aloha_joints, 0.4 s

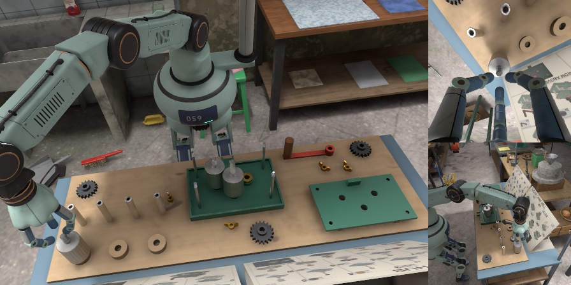R joints 31 54 39 4 80 -63, 576 -346 162, 0 0 -100, 85 52 0, 25, tips 0 -20 146, 17 10 146, -18 10 147. Torso joints 277. Base. Camera 954 20 795, -68 2 -74, 11 99 -8
[0.538, 0.938, 0.686, 0.069, 1.395, -1.093, 0.17, 0.000, -0.020, 0.146, 0.017, 0.010, 0.146, -0.018, 0.010, 0.147, 0.277, 0.000, 0.000, 0.000]

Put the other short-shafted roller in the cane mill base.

[0.539, 0.933, 0.736, 0.070, 1.350, -1.074, 0.17, 0.000, -0.020, 0.146, 0.018, 0.010, 0.146, -0.018, 0.010, 0.147, 0.277, 0.000, 0.000, 0.000]
